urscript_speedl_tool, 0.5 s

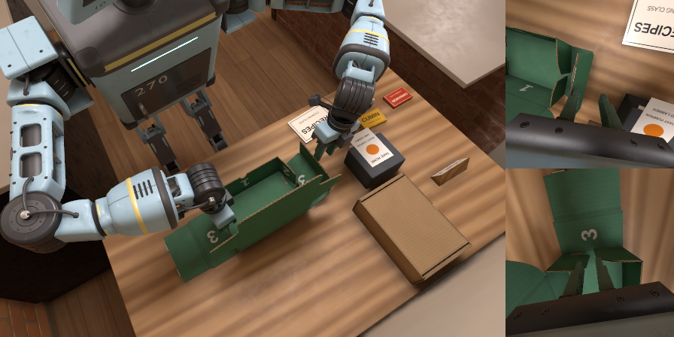R -130 805 281, 2 100 -3, -58 4 81, 22. L 149 769 455, -19 97 -12, 83 23 51, 35. Base. Camera 1668, -5 88 47, 100 6 0

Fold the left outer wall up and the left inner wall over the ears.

speedl(in_tool([0.000, 0.002, 0.008, 0.11, -0.02, -0.22]), a=5) # right
rq_move(231) # right
speedl(in_tool([0.001, -0.161, 0.051, -0.11, 0.01, 0.00]), a=5) # left
rq_move(79) # left
set_base([0.000, 0.000, 0.000])
